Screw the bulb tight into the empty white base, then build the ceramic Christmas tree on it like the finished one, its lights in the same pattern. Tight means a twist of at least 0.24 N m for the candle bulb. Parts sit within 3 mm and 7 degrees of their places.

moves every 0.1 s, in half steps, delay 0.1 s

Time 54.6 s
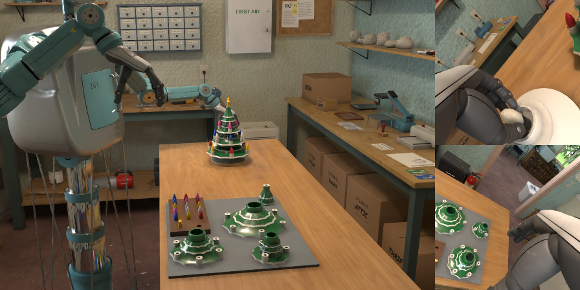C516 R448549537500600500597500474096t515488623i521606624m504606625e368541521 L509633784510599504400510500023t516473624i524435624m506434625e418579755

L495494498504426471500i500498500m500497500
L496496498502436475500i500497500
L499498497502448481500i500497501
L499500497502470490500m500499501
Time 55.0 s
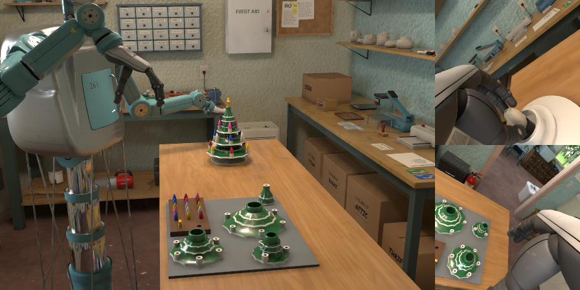C516 R448549537500600500597500474096t515488623i521606624m504606625e368541521 L509631784525596514416529453029t516476624i524432625m506431625e411592738

L501502498
Li500499500
hold
hold
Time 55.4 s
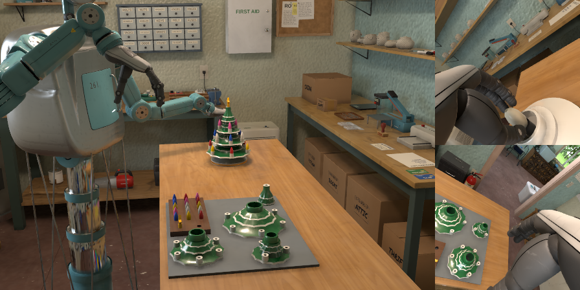C516 R448549537500600500597500474096t515488623i521606624m504606625e368541521 L509631784526595517421531446030t516476624i524431625m506430626e412594731

hold
L501500498
L503500499500498500500
hold
hold
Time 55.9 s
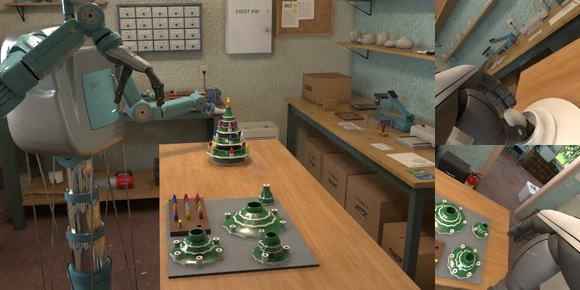C516 R448549537500600500597500474096t515488623i521606624m504606625e368541521 L509631784526595518422531446030t516476624i524430625m506430626e413594730

hold
L498500499
L497500501t499498501i500503500m500503500
Lt499493501i500508500m500509500
Lt500494500i500507500m500506500
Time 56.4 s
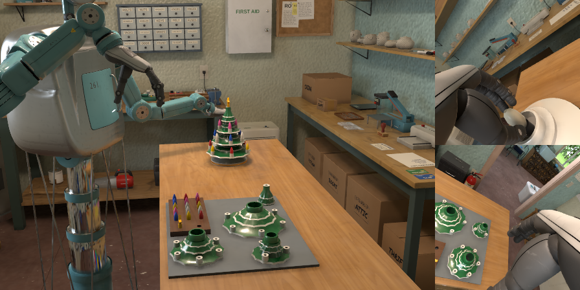C516 R448549537500600500597500474096t515488623i521606624m504606625e368541521 L509631784526595518422531446030t515476624i524431625m506431626e413595730

Lt501491498i499505499m500505498
Lt502480493i499509497m499509496
Lt503470488i498513495m499513494
L502500501t503469487i498514495m499514494
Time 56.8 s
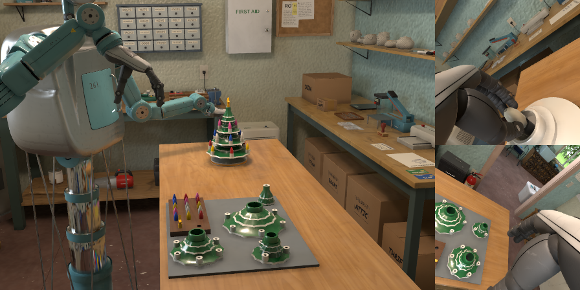C516 R448549537500600500597500474096t515488623i521606624m504606625e368541521 L509631784525595518422531446016t515469624i523438625m506438624e413595730

L502504501500502500500i498515495
L502508501500506500500m500513494
L502510501500514500500t504470487
L502512501500520500500
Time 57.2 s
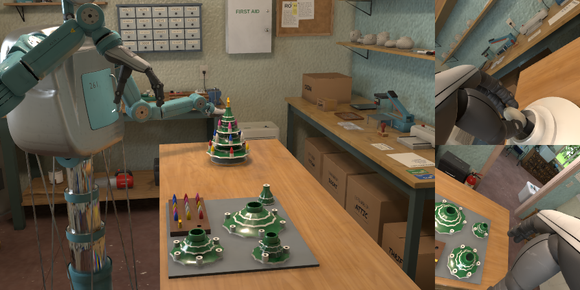C516 R448549537500600500597500474096t515488623i521606624m504606625e368541521 L508631784526595517421531447013t515468624i524439625m506440624e412594731

L502514501500524500500
L502514501499524502500
L502512501499524502500
L503512499499522502500
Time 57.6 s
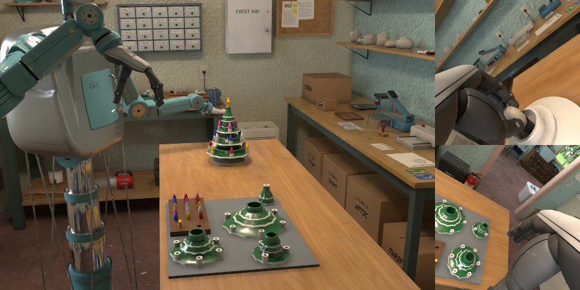C516 R447549537500600500597500474096t515488623i521606624m504606625e368541521 L508632784528595513414531460013t518468624i525439625m506440624e408592740

L503512499499516502500t500470487m499512495
L503512499498512499500
L503512499500508500500
L503512499499508502500t498470487i497515494m500510495
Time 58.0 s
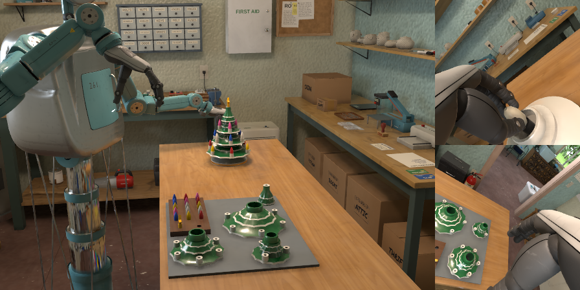C516 R447549537500600500597500474096t515488623i521606624m504606625e368541521 L508632784530595510410531470012t519468624i525439625m505441624e406589747

L503512499499508502500
L503512499500510500500
L503512499500514500500
L503512499500520500500
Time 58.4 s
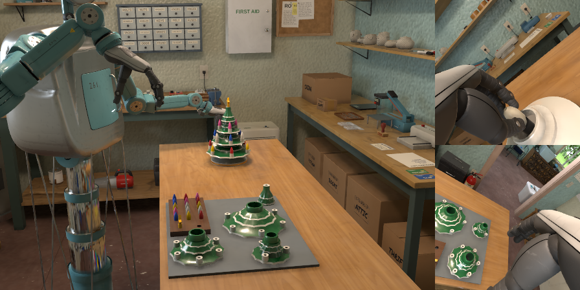C516 R447549537500600500597500474096t515488623i521606624m504606625e368541521 L508632784530595508408531475012t519467624i524439625m505442623e405588750

L503512499499522502500t496471487m501510496
L503512499499522502500
L503512499500516500500
L503512499500512500500
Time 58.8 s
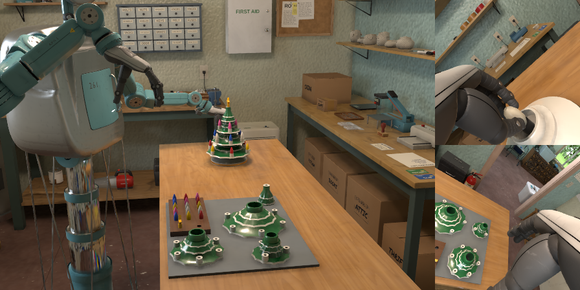C516 R447549537500600500597500474096t515488623i521606624m504606625e368541521 L508632784531595504406531488012t519467624i525439625m506442623e405583757

L503512499499510502500
L503512497499510502500t494471487m500509496
L503512497500508500500
L503512497500508500500
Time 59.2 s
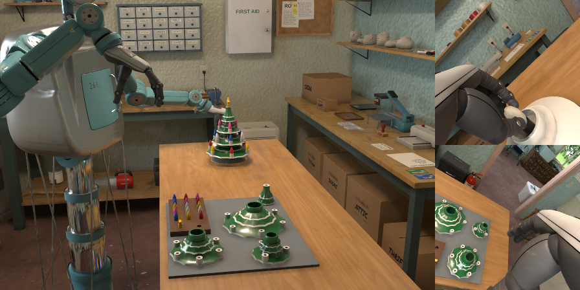C516 R447549537500600500597500474096t515488623i521606624m504606625e368541521 L508632785531595501405531495012t520467623i525438625m506442623e406581759

L503512497502510501500t492471487m500509497
L503512497501510503500
L503512497499508502500
L503512499500508500500
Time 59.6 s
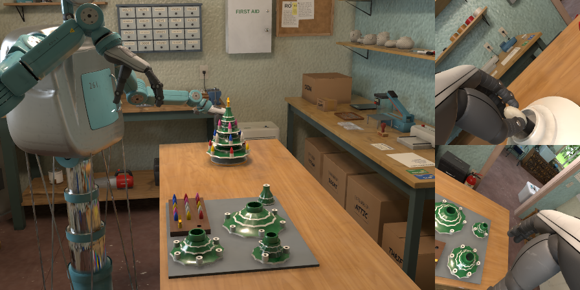C516 R447549537500600500597500474096t515488623i521606624m504606625e368541521 L508632785531595500405531500012t520467623i525438625m505442623e406580760

L503512499500510500500
L503512497500510500500t490471487i497516494
L503512497499510502500
L503512497499510502500
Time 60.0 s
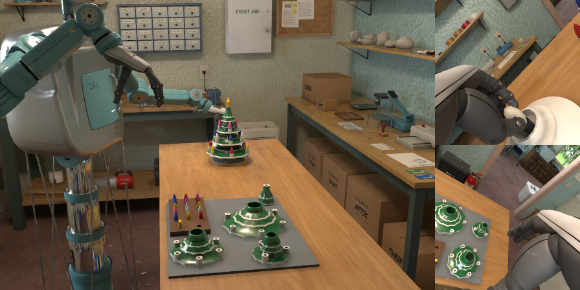C516 R447549537500600500597500474096t515488623i521606624m504606625e368541521 L508632785532595498405532504012t520467623i525439625m505442623e408579760

L502502501500500500500
hold
Lt489471487
hold
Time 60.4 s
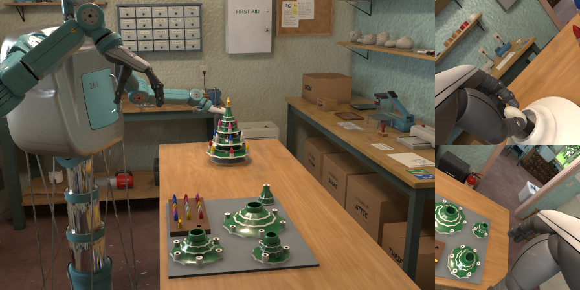C516 R448549537500600500597500474096t515488623i521606624m504606625e368541521 L508631785531595498405531505012t520467623i525439625m505442624e407579761

hold
L504504500t488471487
L505510498502504501500
L505514498502508501500
L503514497502510501500
